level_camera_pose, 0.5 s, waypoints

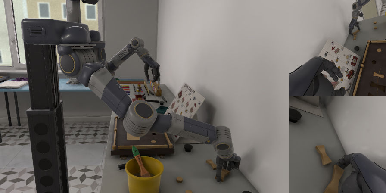R 337 541 795, 0 100 1, 65 -1 76, 73, tips 15 4 125, 23 92 125, 6 92 125, -10 40 62, -21 39 57. L 43 244 1282, 1 100 0, -82 1 57, 21, tips 15 -29 124, 24 -65 126, 7 -65 126, -10 -40 66, -21 -39 60. Base. Camera 555, 1 26 96, 100 -2 0
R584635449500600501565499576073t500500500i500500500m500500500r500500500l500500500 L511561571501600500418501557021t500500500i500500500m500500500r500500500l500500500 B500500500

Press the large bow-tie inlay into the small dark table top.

R584628449500600501565500576058t501523499i499488500m500487499r500501495l500501496 L511561571500600500418500557021
